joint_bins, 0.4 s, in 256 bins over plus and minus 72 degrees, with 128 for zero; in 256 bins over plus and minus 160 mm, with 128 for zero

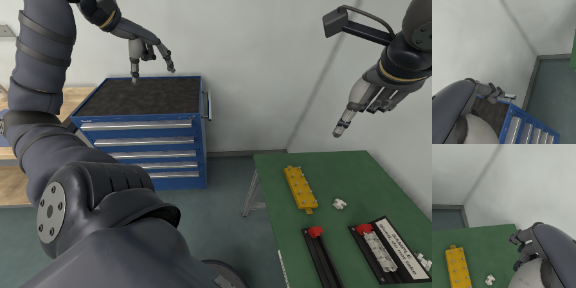R joints 112 14 -80 98 -104 98 -98, 505 33 444, 0 0 -100, 100 0 0, 72, tips 15 -12 123, 16 105 124, 6 44 75, -10 40 66, -21 39 60. L joints -49 78 101 114 95 -104 12, 326 495 463, 0 0 -100, -100 0 0, 96, tips 15 12 123, 24 -105 124, 6 -106 125, -10 -40 67, -21 -39 59. Torso joints 768. Base. Head 43 47. Camera 110 55 659, 50 46 -73, 68 -74 0

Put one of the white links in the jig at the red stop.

128 128 128 128 128 128 128 191 128 128 128 128 128 128 128 128 128 128 128 128 128 128 128 128 128 128 128 128 128 127 255 128 128 128 128 128 128 128 128 128 128 128 128 128 128 128 128 128 128 109 128 128
